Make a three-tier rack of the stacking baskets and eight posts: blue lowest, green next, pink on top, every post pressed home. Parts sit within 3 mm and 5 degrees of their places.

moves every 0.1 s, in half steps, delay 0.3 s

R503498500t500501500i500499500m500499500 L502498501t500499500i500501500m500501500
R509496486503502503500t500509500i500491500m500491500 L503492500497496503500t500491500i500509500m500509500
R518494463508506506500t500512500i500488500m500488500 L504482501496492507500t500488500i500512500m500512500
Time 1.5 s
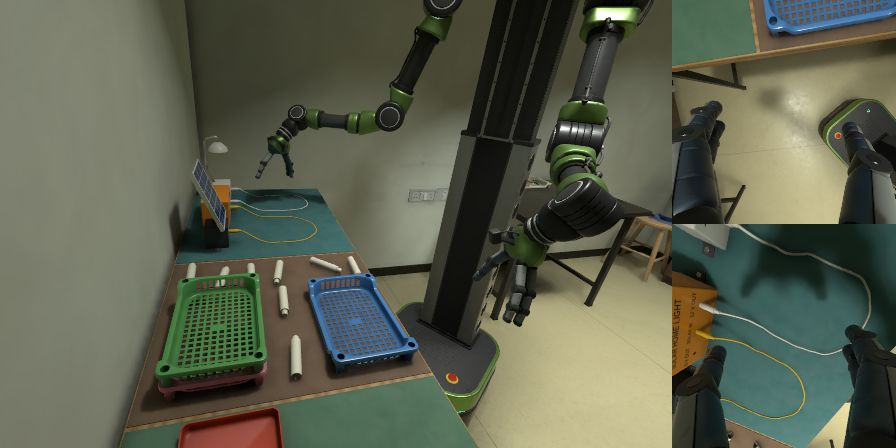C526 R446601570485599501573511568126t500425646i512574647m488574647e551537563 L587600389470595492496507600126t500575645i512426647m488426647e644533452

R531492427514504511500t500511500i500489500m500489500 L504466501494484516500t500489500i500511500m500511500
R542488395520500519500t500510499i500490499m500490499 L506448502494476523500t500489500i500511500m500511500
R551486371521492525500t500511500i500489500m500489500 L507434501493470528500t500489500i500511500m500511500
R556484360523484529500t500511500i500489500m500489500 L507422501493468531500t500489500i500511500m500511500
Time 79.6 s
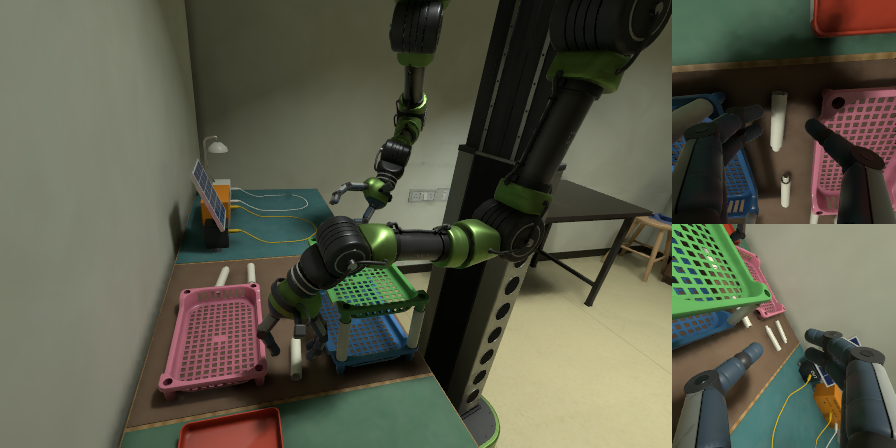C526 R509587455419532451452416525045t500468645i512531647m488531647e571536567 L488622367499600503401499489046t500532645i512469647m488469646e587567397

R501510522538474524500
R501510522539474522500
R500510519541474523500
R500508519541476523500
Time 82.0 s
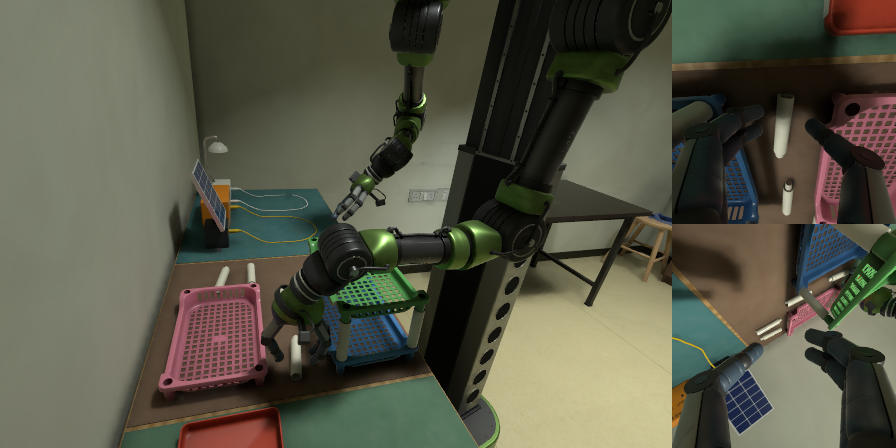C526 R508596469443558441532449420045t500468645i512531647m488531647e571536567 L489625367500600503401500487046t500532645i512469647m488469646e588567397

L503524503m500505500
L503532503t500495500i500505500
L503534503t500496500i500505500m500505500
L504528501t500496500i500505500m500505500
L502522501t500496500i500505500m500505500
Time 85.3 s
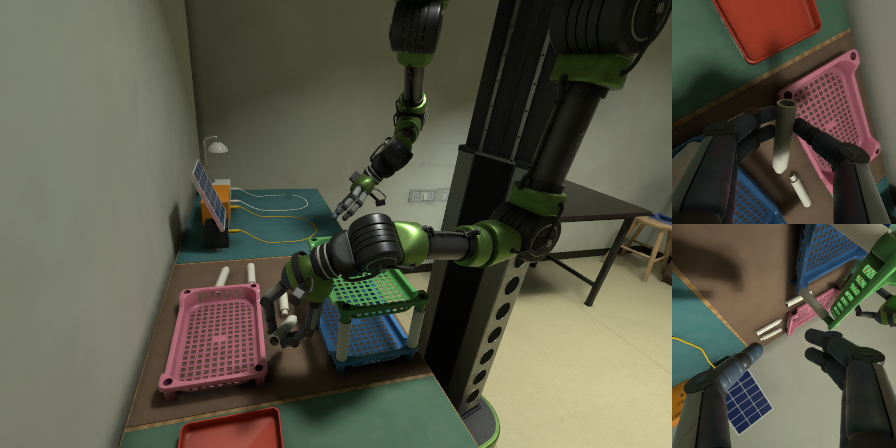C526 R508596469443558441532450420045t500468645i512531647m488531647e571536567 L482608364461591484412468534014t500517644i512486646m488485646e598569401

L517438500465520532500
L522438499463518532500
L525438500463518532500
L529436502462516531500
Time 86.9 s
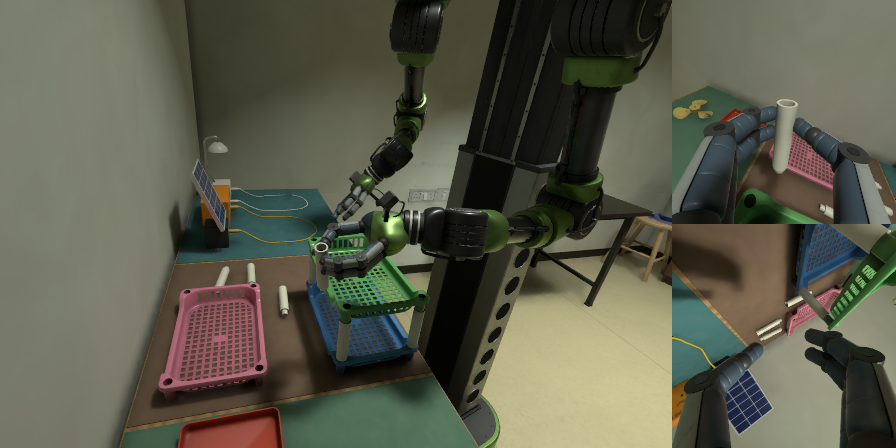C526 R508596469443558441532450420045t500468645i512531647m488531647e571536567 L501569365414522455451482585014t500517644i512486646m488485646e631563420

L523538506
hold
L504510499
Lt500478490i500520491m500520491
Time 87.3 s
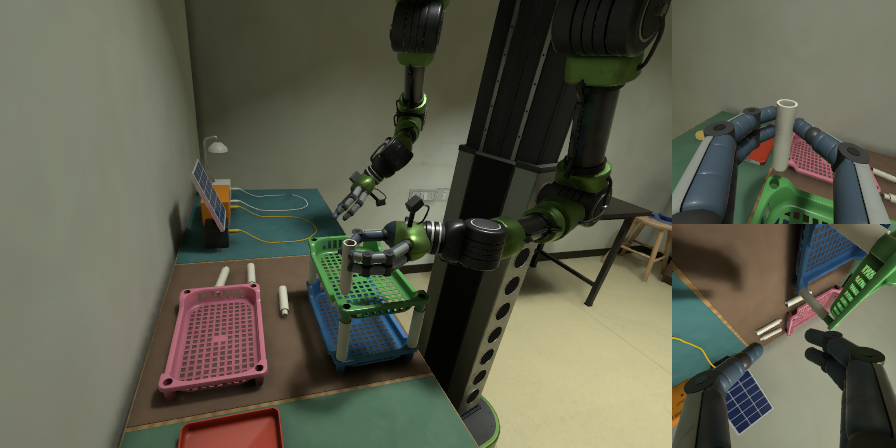C526 R508596469443558441532450420045t500468645i512531647m488531647e571536567 L511571368413505451451497587014t500517644i512486646m488485646e639559426

hold
hold
L498506499501500498500
L496510499
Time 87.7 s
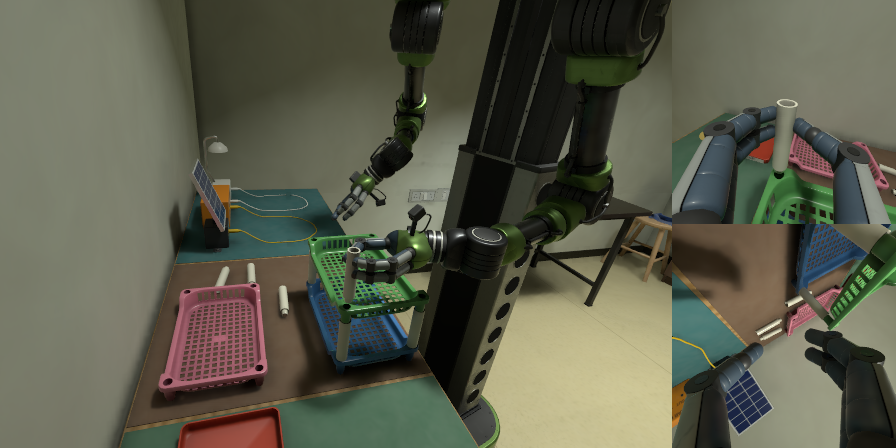C526 R508596469443558441532450420045t500468645i512531647m488531647e571536567 L512574368413503451450500587014t500517644i512486646m488486646e640558427

L497514497
L497514497
L499514497
L500514500
L500518500
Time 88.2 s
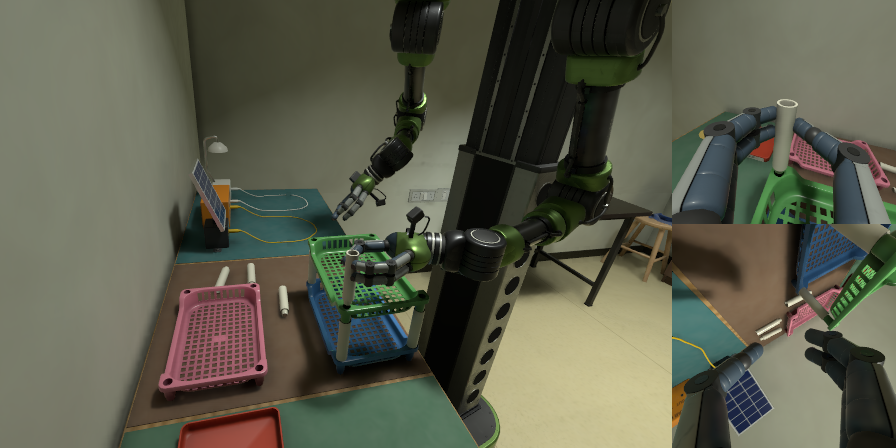C526 R508596469443558441532450420045t500468645i512531647m488531647e571536567 L512575368413504451451500587014t500517644i512486646m488486646e640559427

L500520500
L501524498
L501526498
L501526498
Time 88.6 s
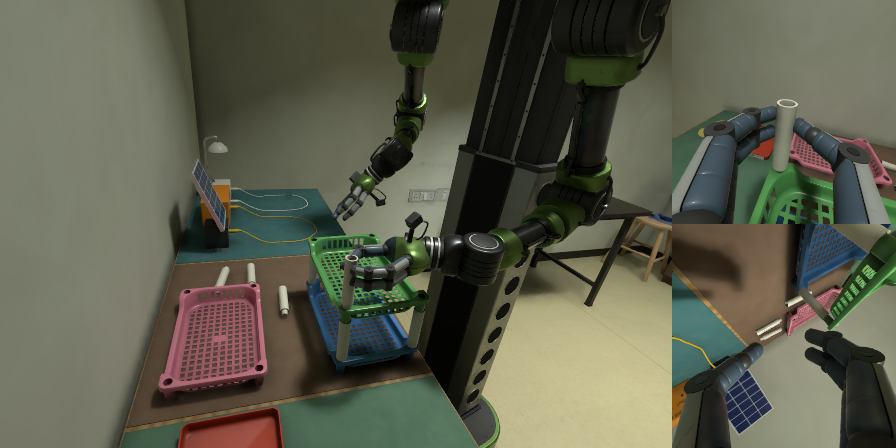C526 R508596469443558441532450420045t500468645i512531647m488531647e571536567 L511578368413504451451500587014t500517644i512486646m488486646e639559426

R500500500 L503530499503500499500
L503530499
L501526498t500477489i500519491m500519492
L500518500
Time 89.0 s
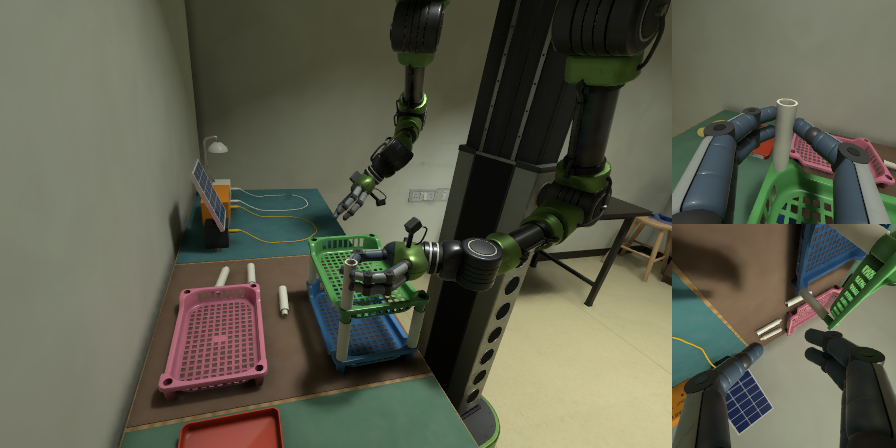C526 R509596469443558441532450420045t500468645i512531647m488531647e571536567 L511580368413503451450500587014t500517644i512486646m488486646e639559426

L501508498
L501500498
L501494498
L500494500
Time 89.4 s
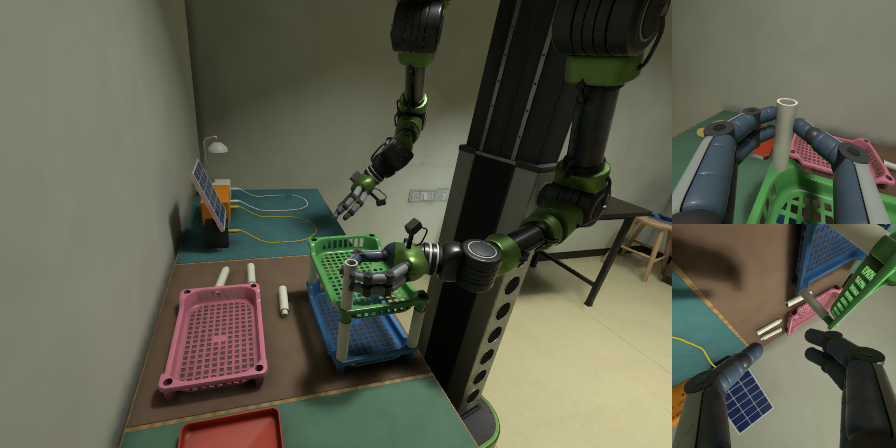C526 R509596469443558441532450420045t500468645i512531647m488531647e571536567 L511580368413503450450500587014t500517644i512486646m488485646e638559426

hold
hold
hold
L501498498
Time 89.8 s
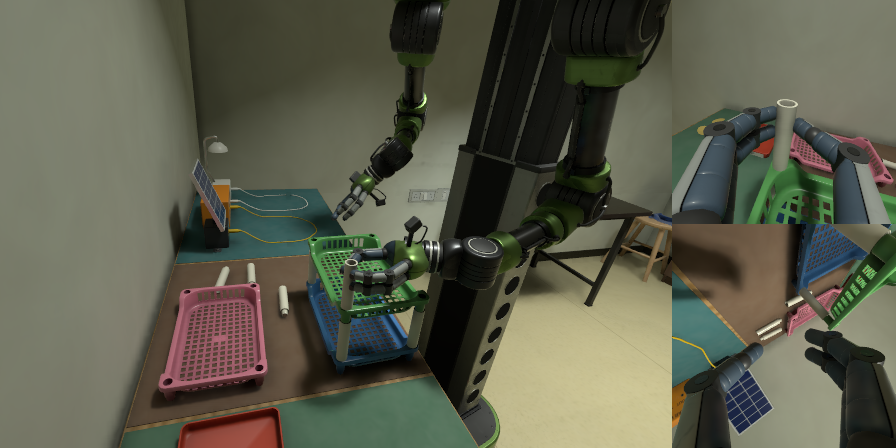C526 R508596469443558441532450420045t500468645i512531647m488531647e571536567 L511579368413505451451499587014t500517644i512486646m488485646e639559426

hold
L501500498t500482492i500515494m500515494
L501502498t500494498i500505498m500505498
L500506500t500501500i500499500m500499500
Lt500502500i500498500m500498500
Lt500503500i500497500m500497500
L501500498t500504500i500496500m500496500
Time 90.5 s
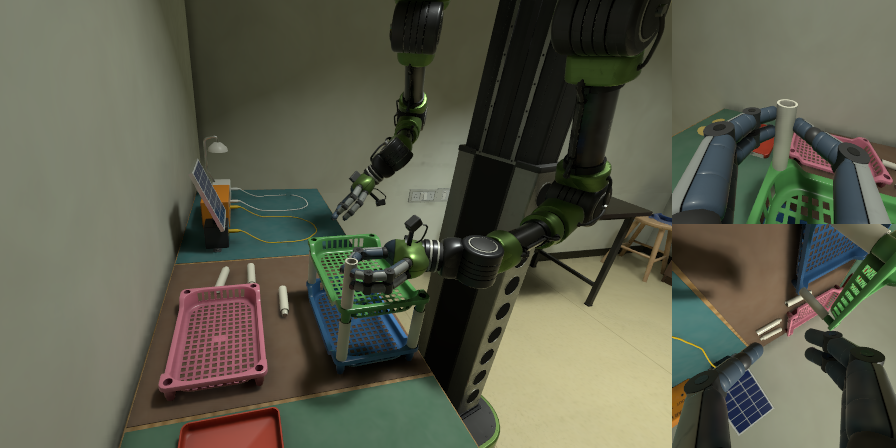C526 R508596469443558441532450420045t500468645i512531647m488531647e571536567 L511579368413505451451499587015t500517644i512485646m488485646e639559426

L504496501t500513501i500486500m500486500
L518484509502498501500t500511501
L533468522504496501500m500490500
L532442543515490505500
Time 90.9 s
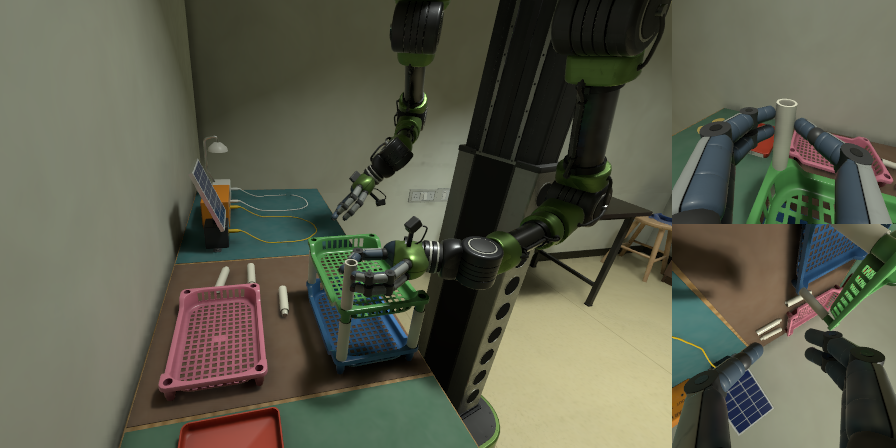C526 R508596469443558441532450420045t500468645i512531647m488531647e571536567 L511580368413505451451499587022t500521644i512482646m488482646e639559426

L519422566528488510500
L490426588539492510500t500501500
L466446603548498508500
L442472611551502505500
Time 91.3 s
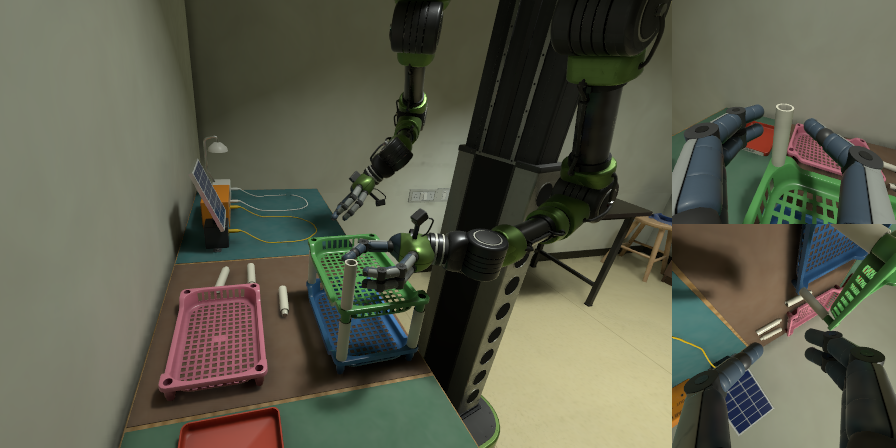C526 R508596469443558441532450420045t500468645i512531647m488531647e571536567 L515575371414505449449497586045t500531645i512470647m488469646e644556427

L425492616552504502500
L415510616552504497500
L410520617551504493500
L406530615553500489500
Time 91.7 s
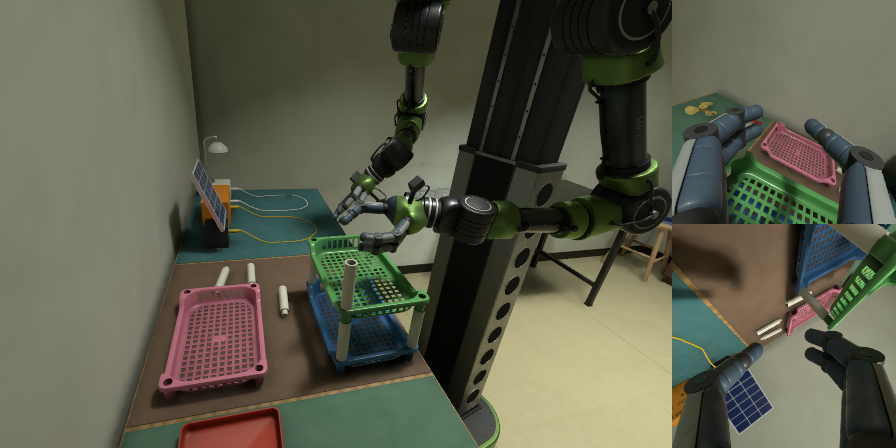C526 R509596469443558441532450420045t500468645i512531647m488531647e571536567 L511566386415513448447475581046t500532645i512469647m488469646e653555408

L408538612551498486500
L409546608551494482500
L410550600550492479500
L412552594547490476500
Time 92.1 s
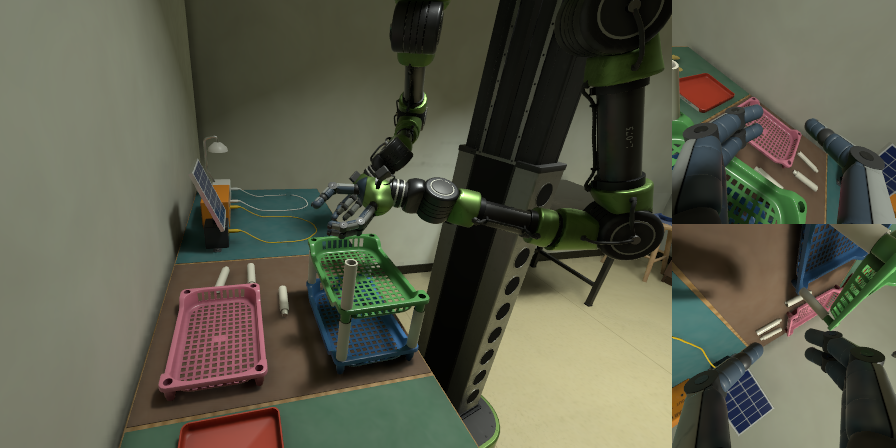C526 R508596469443558441532450420045t500468645i512531647m488531647e571536567 L497568403415528455447454571046t500532645i512469647m488469646e637562395

L414556588545490474500
L418560583543488473500
L420562576542486470500
L427564570539486467500
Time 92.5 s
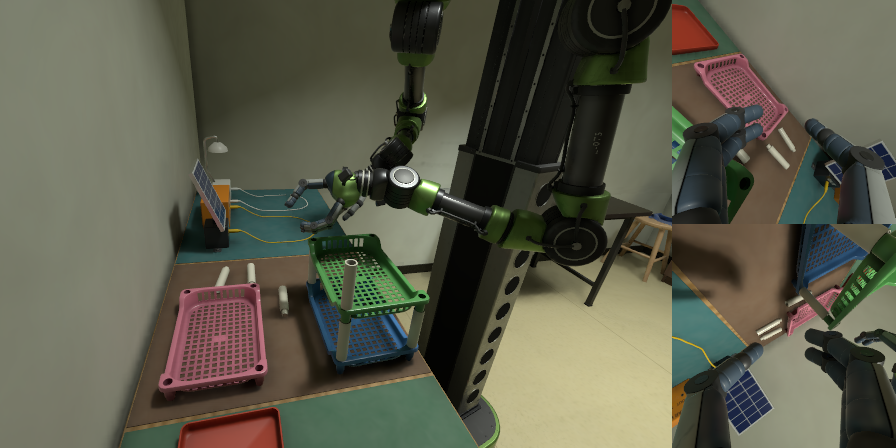C526 R508596469443558441532450420045t500468645i512531647m488531647e571536567 L482576419421547462439442555046t500532645i512469647m488469646e617568398

L429566562537484466500
L436568556536484464500
L440570551536482464500
L444570544534480463500
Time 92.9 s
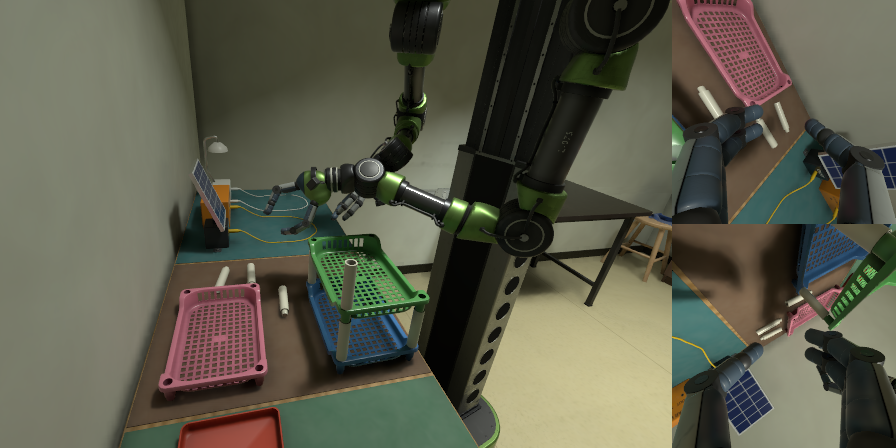C526 R508596469443558441532450420045t500468645i512531647m488531647e571536567 L469587432432567470427442536046t500532645i512469647m488469646e598569406

L451570538532480463500
L455570531529478459500
L462570525527478459500
L466568520525478458500
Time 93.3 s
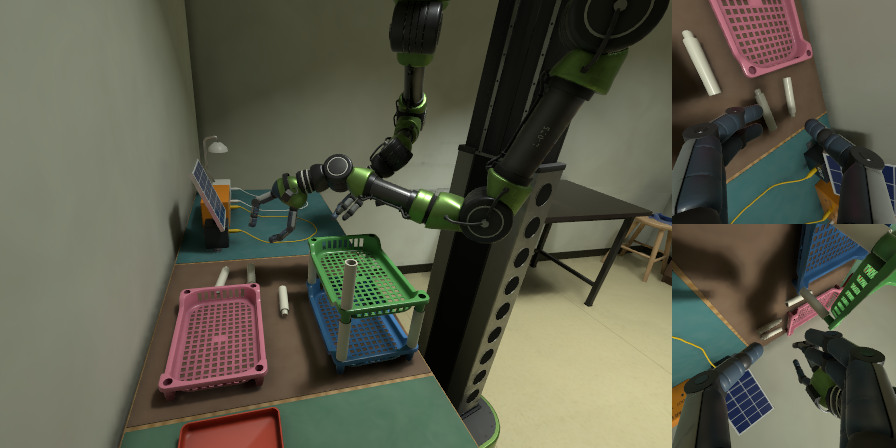C526 R508596469443558441532450420045t500468645i512531647m488531647e571536567 L459598441449583478414452518046t500532645i512469647m488469646e581566414

L472568513523476459500
L476564508521476459500
L481560506517478457500
L487550502513482464500
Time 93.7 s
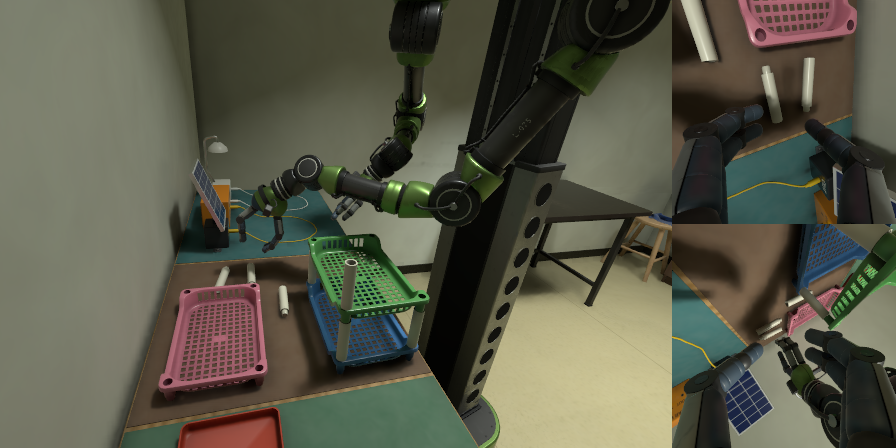C526 R508596469443558441532450420045t500468645i512531647m488531647e571536567 L453610445471595487404471501046t500532645i512469647m488469646e566559419

L494542500507488473500
L501528498503492484500
L503514499
hold
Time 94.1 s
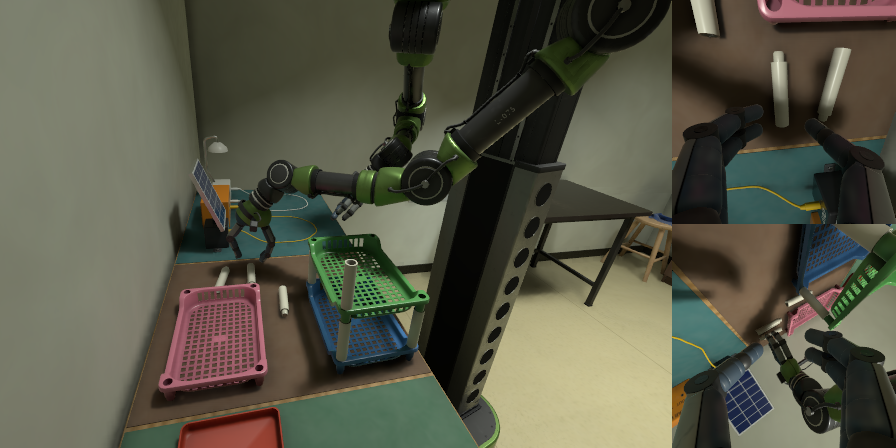C526 R508596469443558441532450420045t500468645i512531647m488531647e571536567 L449621447494600495401493487046t500532645i512469647m488469646e550550423

hold
hold
hold
L502512501t500496500i500504500m500504500
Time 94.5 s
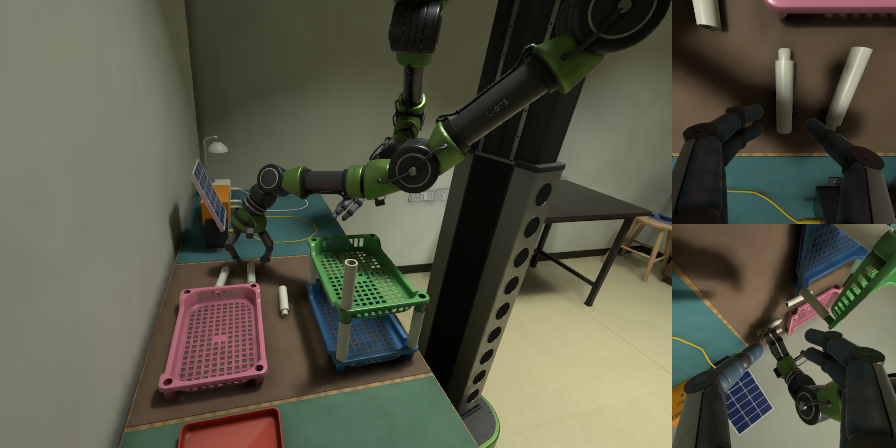C526 R508596469443558441532450420045t500468645i512531647m488531647e571536567 L449624447501600497401500484046t500532645i512469647m488469646e545545424

L502524501i500505500m500505500
L502534501t500496500i500505500
L502534501499500502500t500496500i500505500m500505500
L502528501t500496500i500505500m500505500
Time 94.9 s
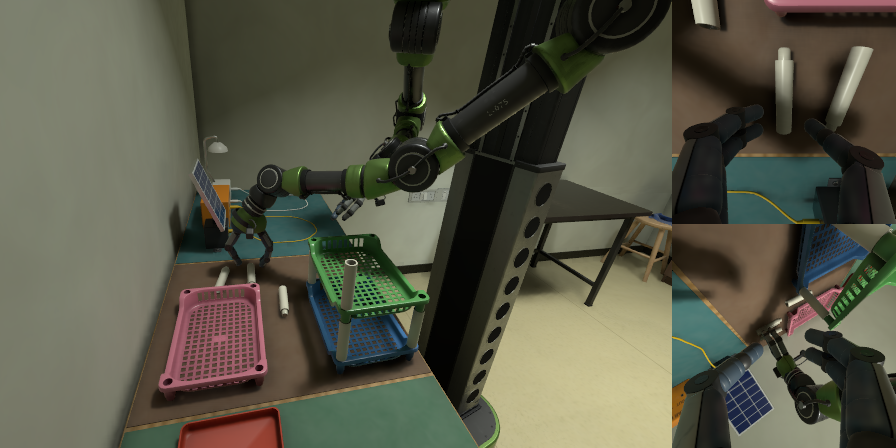C526 R508596469443558441532450420045t500468645i512531647m488531647e571536567 L449625447501600496401500484043t500530645i512471647m488470646e545545424

L504522501t500496500i500505500m500505500
L504512499t500496500i500505500m500505500
Lt500496500i500505500m500505500
Lt500496500i500505500m500505500
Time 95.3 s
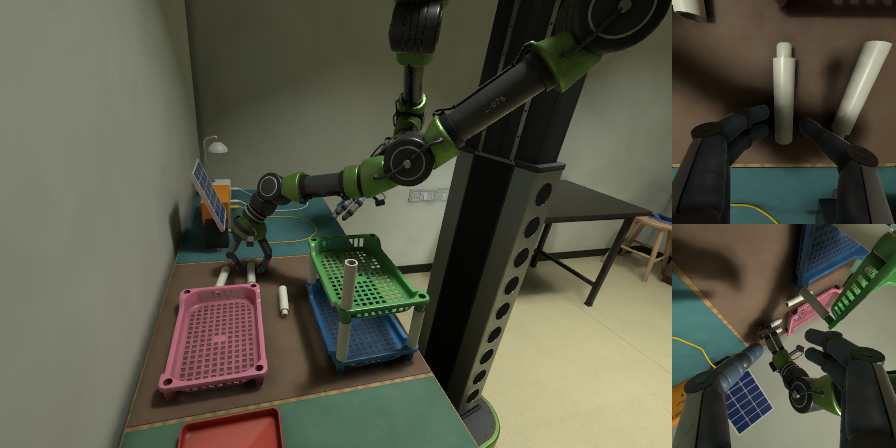C526 R508596469443558441532450420045t500468645i512531647m488531647e571536567 L449631447501600496401500484032t500525645i512477647m488476646e542542425

Lt500496500i500505500
Lt500496500i500505500m500505500
Lt500496500i500505500
Lt500501500i500499500m500504500
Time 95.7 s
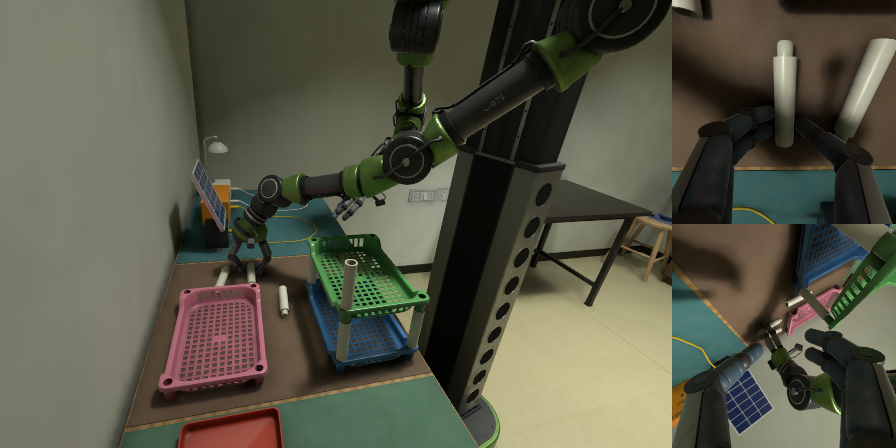C526 R508596469443558441532450420045t500468645i512531647m488531647e571536567 L449632447500600496401500484022t500521645i512482647m488481646e541541425

Li500499499m500505500
hold
Lt500496499i500505499m500503499
L503496499t500485494i500512496m500509496
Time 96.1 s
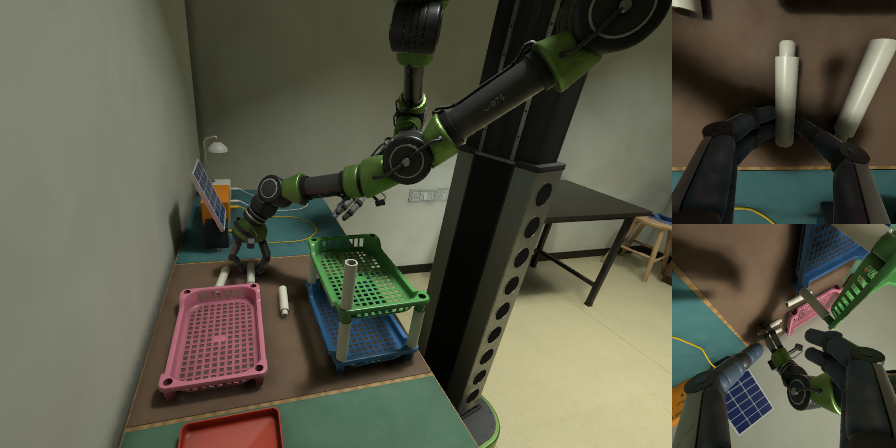C526 R508596469443558441532450420045t500468645i512531647m488531647e571536567 L449632447500600496401500484019t500520645i512483647m488484646e541541425

L503490499t500476490i500519493m500516493
L499476502501498503500t500475488i500520492m500519492
L497462508504496506500
L498452516512492515500i500520491m500519491
